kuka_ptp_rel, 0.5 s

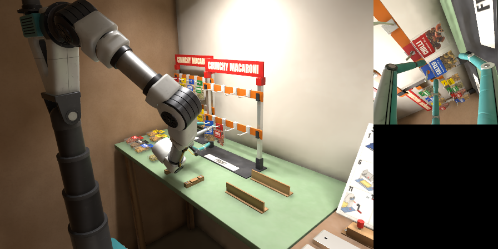R joints 26 50 -92 86 -76 -70 21, 553 -230 132, 100 4 0, -3 86 -50, 89, tips 0 -38 199, 66 38 200, -33 19 200. Torso joints 529. Base. Camera -374 -1014 572, 67 67 -32, 69 -72 -6

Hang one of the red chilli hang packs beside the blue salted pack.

PTP_REL {A1 0.18, A2 -0.10, A3 0.15, A4 -0.13, A5 0.17, A6 0.27, A7 -0.31}
GRIP(79.5)
SET_thumb({thumb_x 0.0, thumb_y 6.4, thumb_z 0.0})
SET_index({index_x -6.9, index_y -4.6, index_z 1.7})
SET_middle({middle_x 5.8, middle_y -3.8, middle_z 0.0})
